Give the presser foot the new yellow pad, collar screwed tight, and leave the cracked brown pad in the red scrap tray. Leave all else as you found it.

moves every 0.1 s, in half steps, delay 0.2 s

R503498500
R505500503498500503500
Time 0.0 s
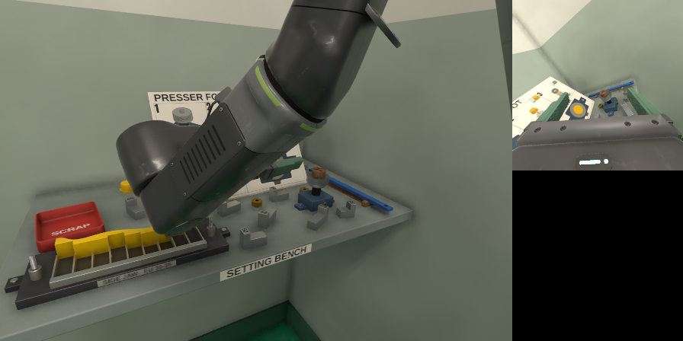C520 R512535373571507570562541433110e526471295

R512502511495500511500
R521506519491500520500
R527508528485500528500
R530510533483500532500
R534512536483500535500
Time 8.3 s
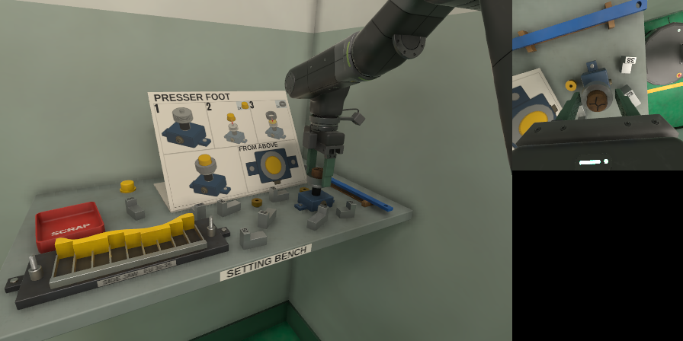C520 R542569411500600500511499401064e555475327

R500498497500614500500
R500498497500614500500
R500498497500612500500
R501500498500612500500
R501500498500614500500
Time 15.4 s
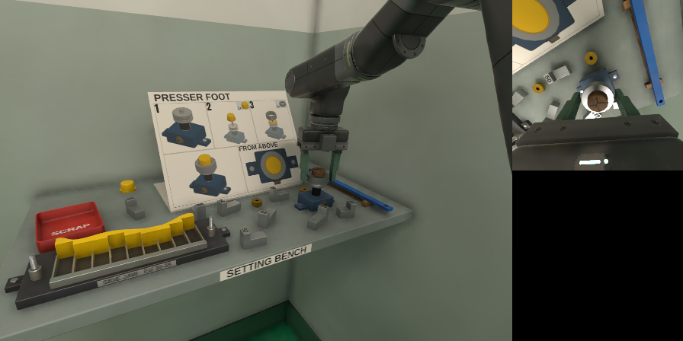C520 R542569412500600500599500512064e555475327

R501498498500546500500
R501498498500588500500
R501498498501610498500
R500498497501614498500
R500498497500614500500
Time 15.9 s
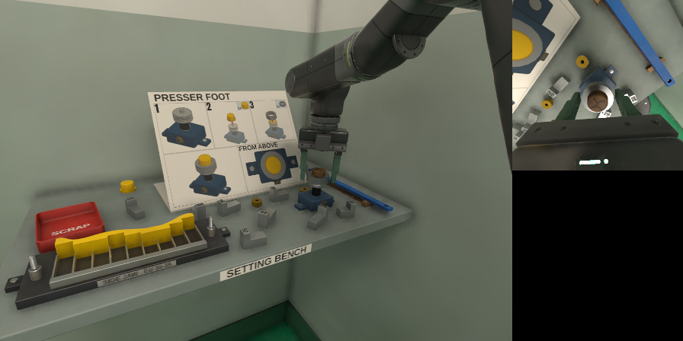C520 R542569412501600500587500450064e555475327

R500498497500612500500
R501498498500612500500
R500498497500614500500
R500498497500614500500
R500498497500614500500
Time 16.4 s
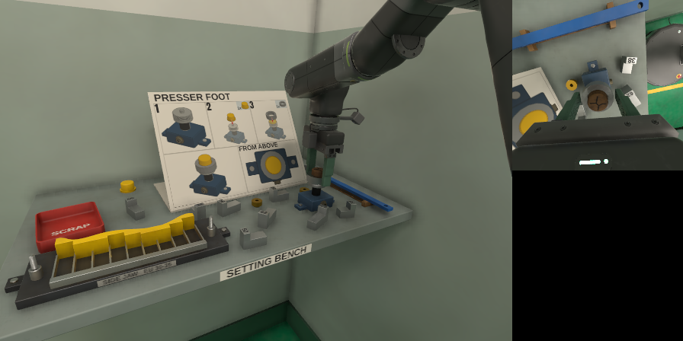C520 R542569412500600500511500401064e555475327

R498498499500614500500
R500498500500612500500
R501498498500612500500
R500498497500614500500
R500498497500614500500
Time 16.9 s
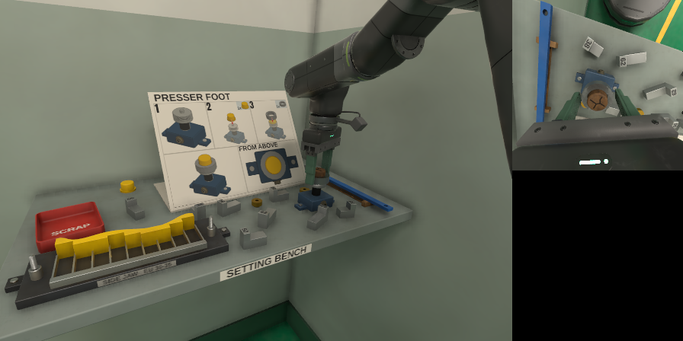C520 R542569412500600499420500440064e555475327

R500500497500614500500
R501500498500614500500
R501498498500612500500
R500498497500612500500
R500498497500614500500
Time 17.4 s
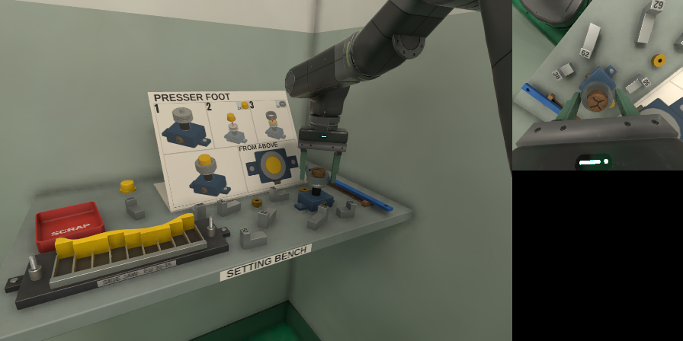C520 R542569412500600499408500539064e555475327

R500498497500614500500
R501498498502614501500
R501498498501612498500
R501498498500612500500
R498498499500614500500
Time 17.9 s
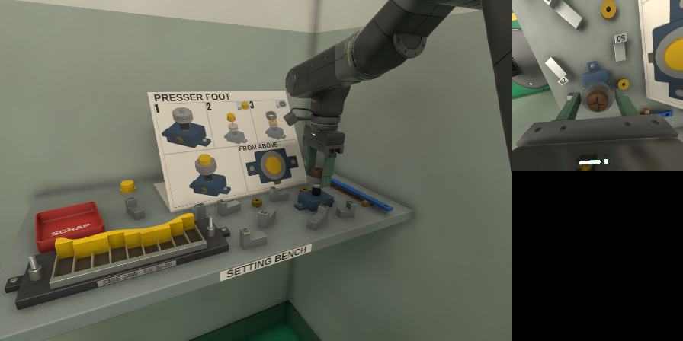C520 R542569412500600500488500599064e555475327

R500498497500614500500
R500498497500614500500
R501500498500606500500
R501498498501566498500
R500498497501524498500
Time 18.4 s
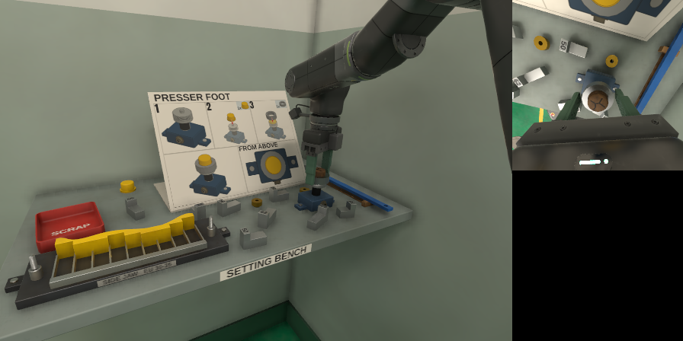C520 R542569412500600500578500562064e555475327

hold
R501498498500500500460
R501498498500500500460
R501500498500500500460
hold
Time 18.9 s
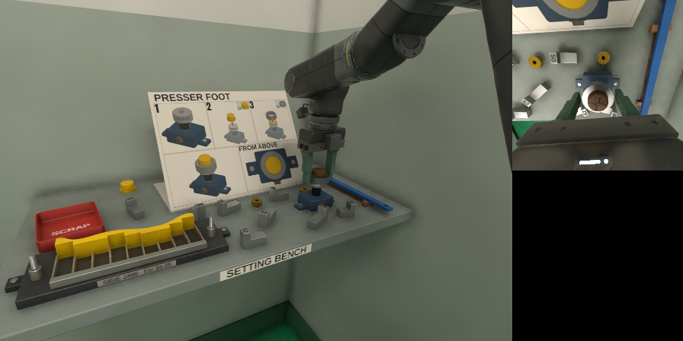C520 R542569412501600500585499553064e555475327

R500498497500500500460
R500498497500500500490
R500498497500500500490
R500498497500500500490
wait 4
R500498497500454500500
R500498497500406500500
R500498497500388500500
R500498497500386500500
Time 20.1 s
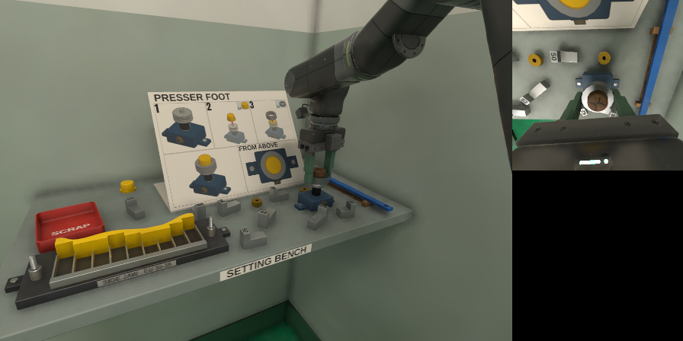C520 R542569412501600500571499571055e555475326

R500498497500386500500
R500498497499386502500
R500498497499386502500
R500498497500386500500
R500498497500388500500
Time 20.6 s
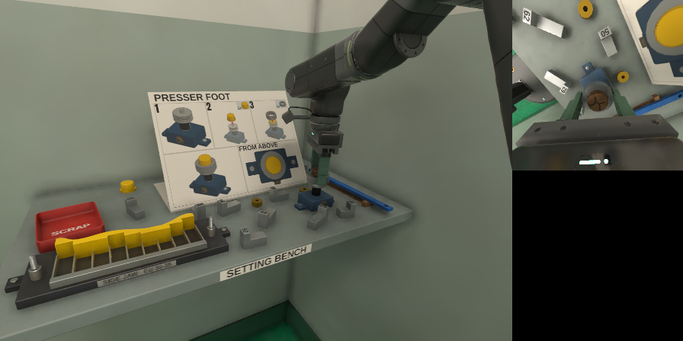C520 R542569412500600500474499597055e555475326

R500498497500388500500
R500498497500386500500
R500498497500386500500
R500498497500386500500
R500498497500386500500
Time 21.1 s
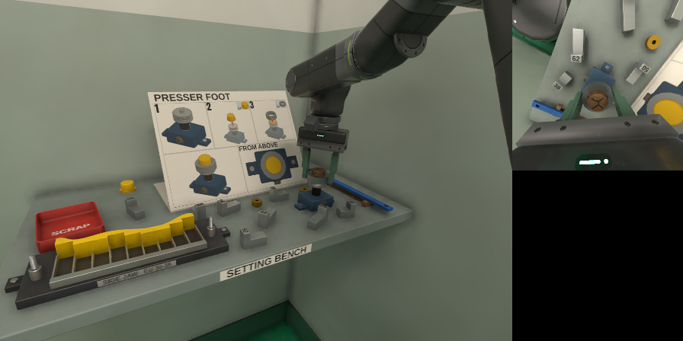C520 R542569411499600500401500517055e555475327

R500498497500386500500
R500498497500386500500
R500498497500386500500
R500498497500386500500
R500498497500386500500
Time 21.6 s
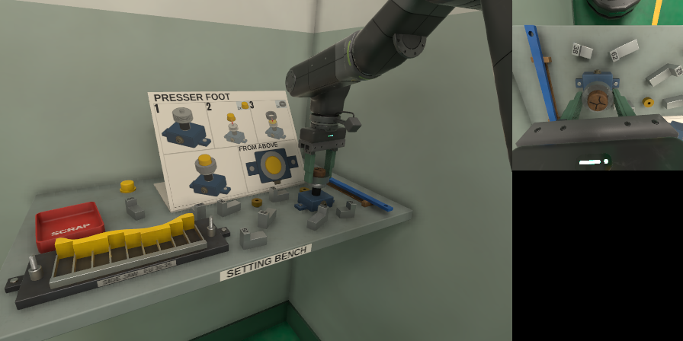C520 R542569412500600499429500430055e555475327

R500498497500388500500
R500498497500388500500
R498498499500386500500
R498498499500386500500
R498498499500386500500
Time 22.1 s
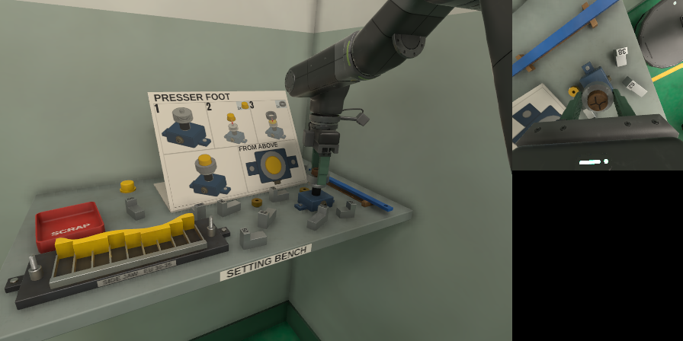C520 R542569412501600500524499403055e555475327

R498498499500386500500
R498498499500386500500
R498498499500386500500
R500498497500394500510
R500498497500434500509
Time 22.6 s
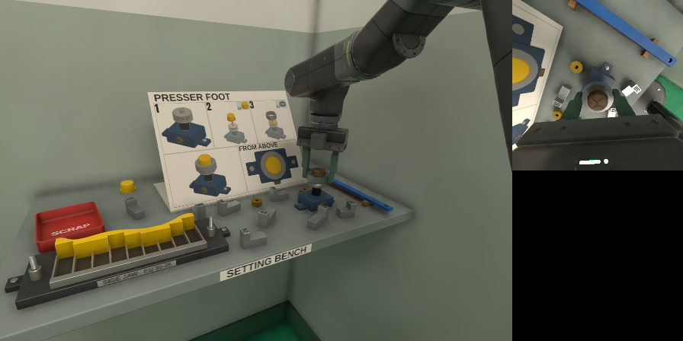C520 R542569412501600500599499483055e555475327

R500498497500476500500
R500498497500496500500
hold
hold
R501498498500508500500
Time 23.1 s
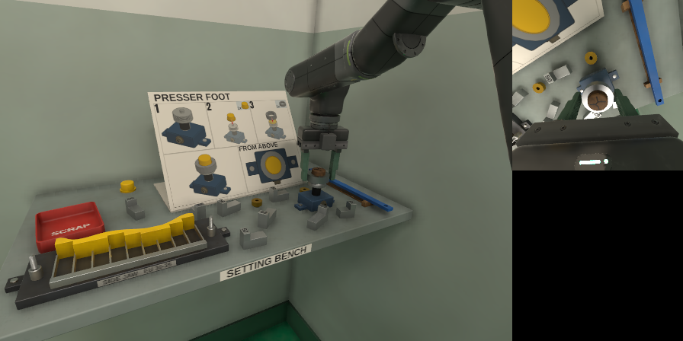C520 R542569412501600500599499513064e555475326

R501500498500544500500
R500500497500584500500
R500498497500606500500
R500498497500610500500
R501498498500608500500
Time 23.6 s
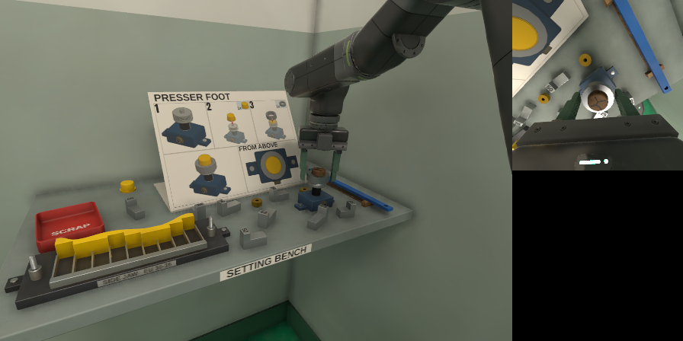C520 R542569412501600500596499472064e555475327

R501498498500608500500
R498498499500610500500
R498498499500610500500
R500498497500608500500
R501498498500608500500
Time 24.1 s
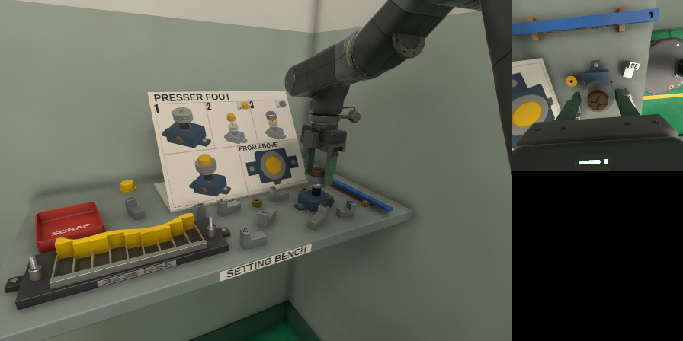C520 R542569412500600499527499404064e555475327

R501498498500610500500
R500500497500610500500
R500500497500608500500
R500498497500608500500
R501498498500610500500
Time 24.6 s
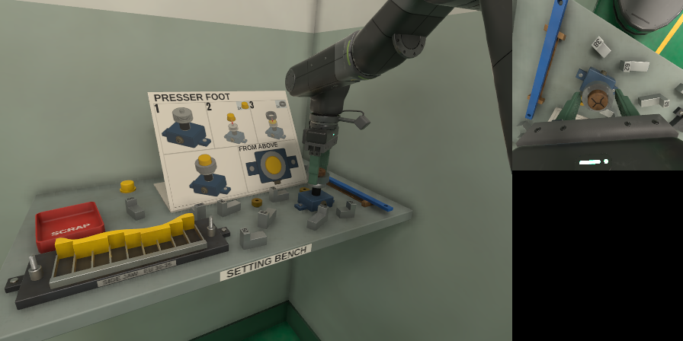C520 R542569412500600500433499425064e555475327

R500498497500610500500
R500498497500608500500
R500498497500608500500
R501498498500610500500
R501498498500610500500
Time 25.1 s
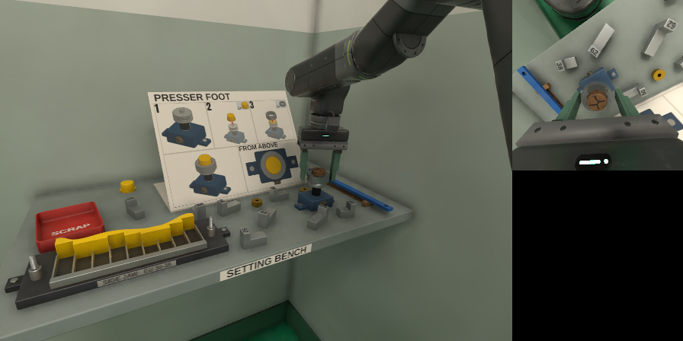C520 R542569412500600500403500526064e555475326

R501498498500608500500
R500498497500608500500
R498498499500610500500
R500498497500610500500
R501500498500608500500
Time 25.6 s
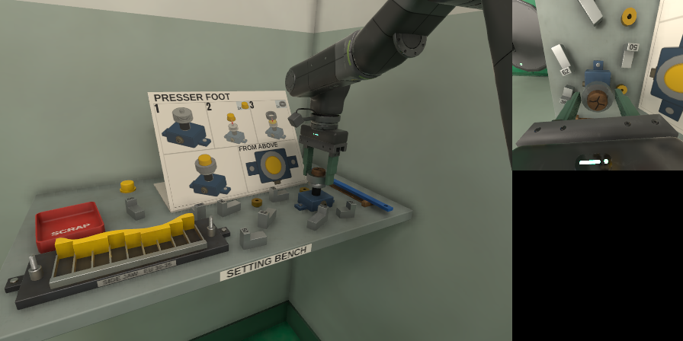C520 R542569412500600500460500592064e555475327

R501498498502608501500
R501498498502608501500
R500498497500602500500
R500498497500566500500
hold
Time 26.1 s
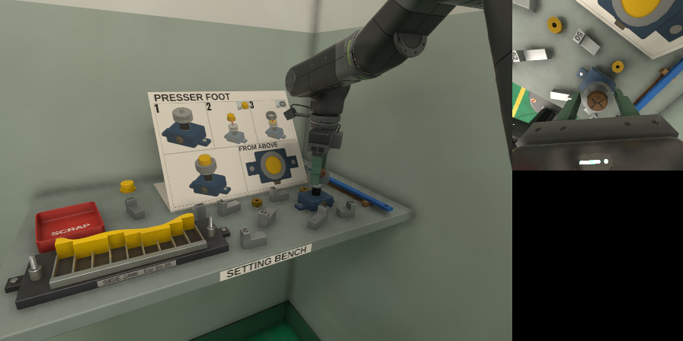C520 R542569412500600501556500583064e555475326

hold
R501500498500500500460
R498500499500500500460
R498498499500500500460
R500498497
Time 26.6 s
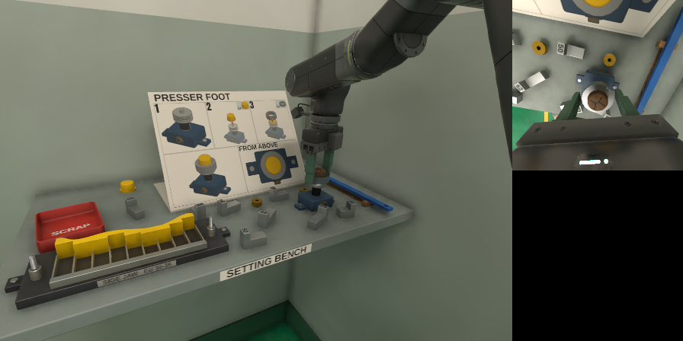C520 R542569412500600500571500570064e555475326

hold
R501498496500498500490
R501498496500500500490
R500498497500500500490
hold
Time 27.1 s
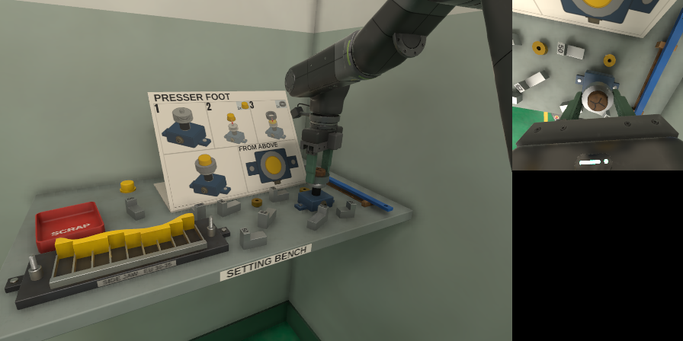C520 R542569412500600501571500571055e555475326

hold
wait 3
R501498496500456500500
R501498496500410500500
R501498496500392500500
R501498496500390500500
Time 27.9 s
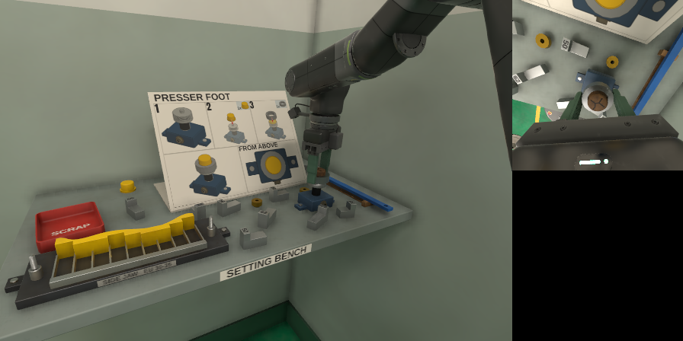C520 R542569412500600500546500589055e555475326

R501498496500390500500
R501498496500390500500
R501498496500392500500
R501498496500392500500
R501498496500390500500
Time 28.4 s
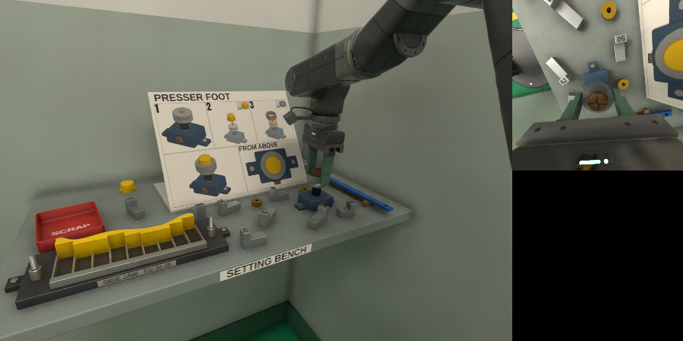C520 R542569411500600500449500586055e555475326

R501498496500390500500
R501498496500392500500
R501498498500392500500
R501498498500390500500
R501498498500390500500
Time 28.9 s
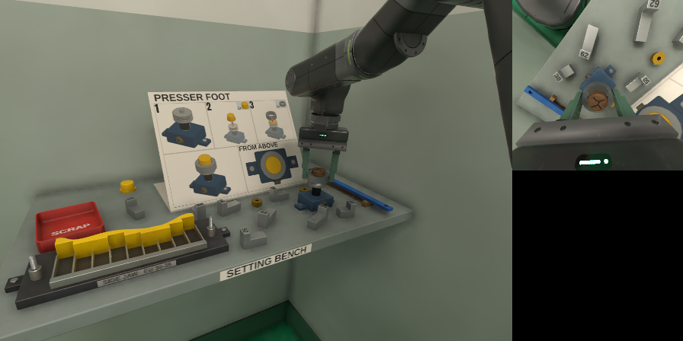C520 R542568411500600500400500494055e555475326

R501498498500390500500
R501498498500392500500
R500498497500392500500
R500498497500390500500
R500498497500390500500
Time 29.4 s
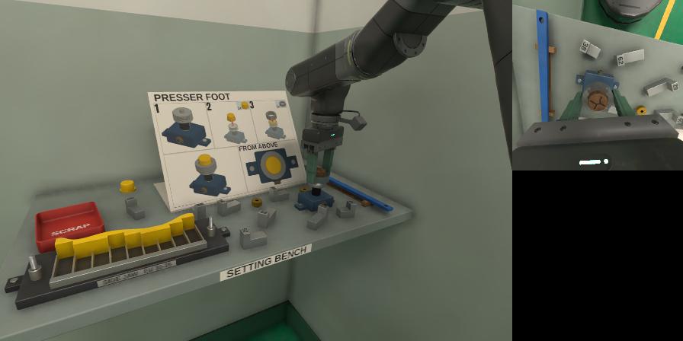C520 R542568411500600500443500418055e555475326

R500498497500390500500
R500498497500392500500
R500496497500392500500
R500496497500390500500
R500494497500390500500
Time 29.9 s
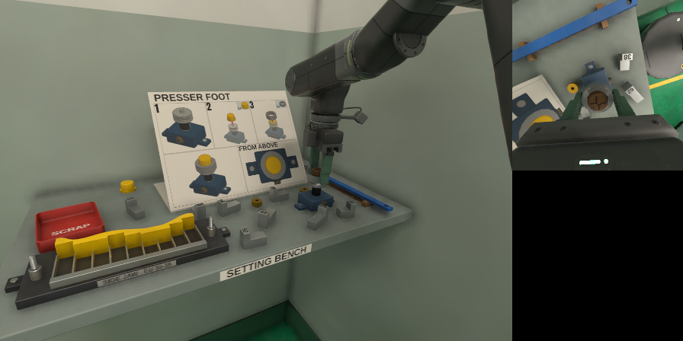C520 R543568412501600500539500408055e555475326

R500494497500390500500
R500494497500392500500
R500492497500392500500
R500494497500398500500
R500494497500434500500
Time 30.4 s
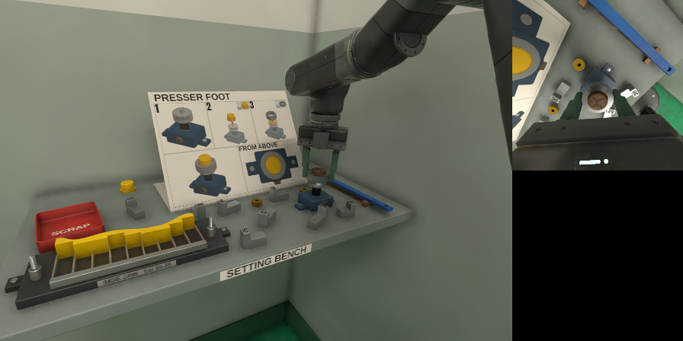C520 R542568412500600500599500483055e555475326

R498494499
R498494499
hold
hold
hold
hold
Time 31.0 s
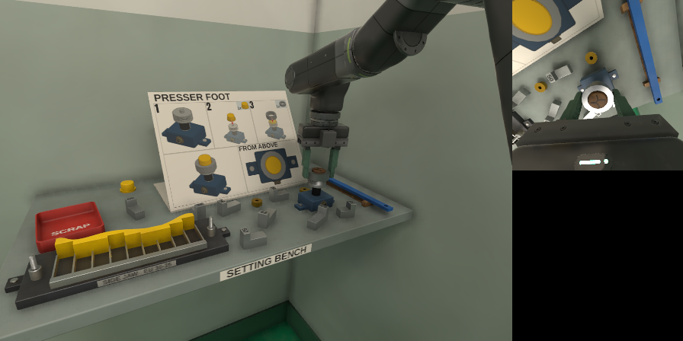C520 R542567412500600500599500512055e555475326

R501496496
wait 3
R500494500
R502488501
R500474500
R500460500
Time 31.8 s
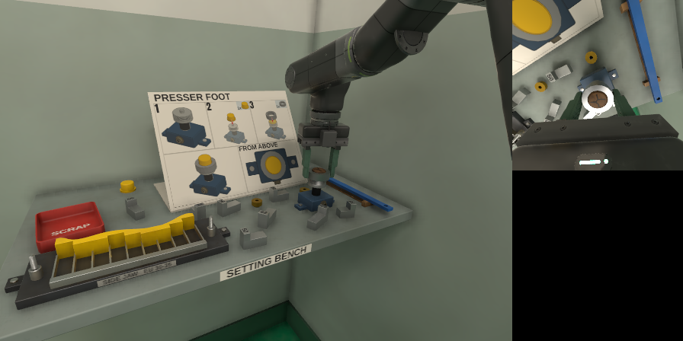C520 R542566412500600500599500512055e555474326

R504456505500510500500
R510462514500522500500
R512480521500530500500
R516492523500534500500
R517498524500538500500
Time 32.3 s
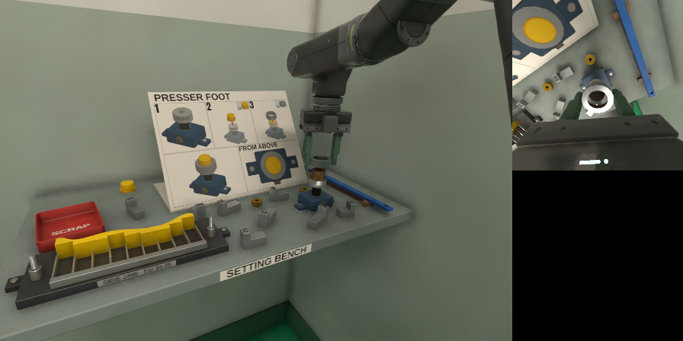C520 R543557414500600500600500502055e556474326

R516498526500538500500
R514500525500536500500
R514500525500536500500
R516500526500538500500
R516500526500538500500
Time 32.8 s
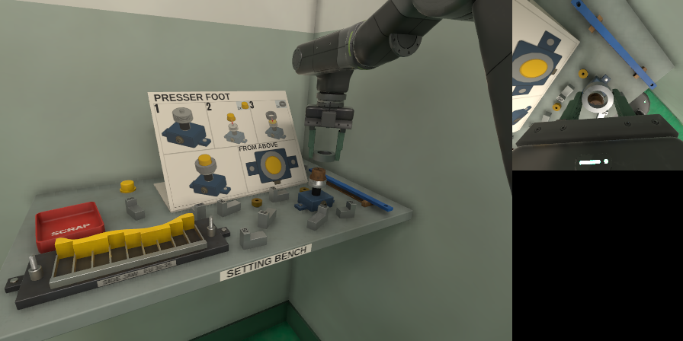C520 R547557421500600500595500468055e557479332

R514502525500538500500
R514504525501538498500
R516512526501536498500
R514524525502534501500
R512550518502528501500
